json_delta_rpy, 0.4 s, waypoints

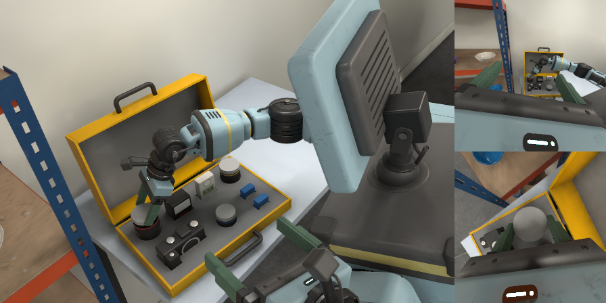R 625 77 113, 28 40 -87, 82 -57 0, 67. L 178 300 488, 91 -40 -9, -41 -90 -17, 110. Base. Camera -10 612 961, 42 -63 -65, -87 -49 -8

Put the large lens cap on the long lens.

{"right": {"position": {"x": -0.2, "y": -0.1, "z": -9.7}, "rotation": {"roll": 0.0, "pitch": -0.1, "yaw": -0.4}, "grip": 0.51}, "left": {"position": {"x": -0.2, "y": -0.1, "z": 0.2}}, "base": {"forward": 0.0, "left": -0.1, "turn_left": 0.0}}
